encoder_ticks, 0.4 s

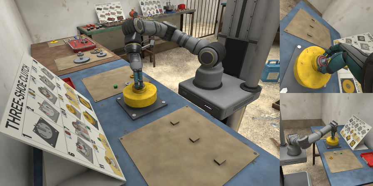R joints 75 71 107 101 -50 69 -30, 474 2 94, 2 1 -100, 50 86 2, 38, tips 13 13 104, 20 64 105, 5 63 105. Torso joints 368. Base. Camera 731 495 405, -39 -75 -54, -86 51 -8
2900,2860,3269,3193,1482,2832,1704,38,13,13,104,20,64,105,5,63,105,368,0,0,2048

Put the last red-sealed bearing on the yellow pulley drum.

2895,2848,3283,3176,1495,2849,1706,45,13,11,104,20,67,105,5,68,106,368,0,0,2048
